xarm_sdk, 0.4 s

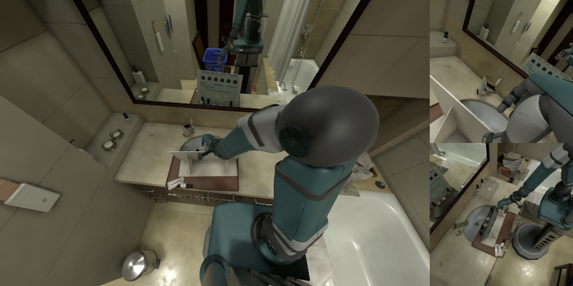R 398 294 1133, 1 30 -95, 93 34 12, 23, tips 15 20 124, 15 73 126, 6 43 75. Base. Head 8 55. Camera 11 183 1755, 57 8 -82, 14 -99 0
arm.set_servo_cartesian([398.0, 294.2, 1133.0, 173.1, -15.9, 111.7])
arm.set_gripper_position(203)
arm.move_thumb(15.0, 20.4, 124.2)
arm.move_index(15.4, 73.2, 125.6)
arm.move_middle(6.3, 43.4, 74.5)
base.move(0.0, 0.0, 0.0)
head.move(8.0, 54.9)

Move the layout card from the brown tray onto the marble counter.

arm.set_servo_cartesian([427.9, 281.4, 1130.7, 171.5, -19.0, 106.2])
arm.move_thumb(14.7, 19.9, 124.2)
arm.move_index(15.1, 73.4, 125.3)
arm.move_middle(6.3, 43.4, 74.7)
head.move(8.0, 54.8)
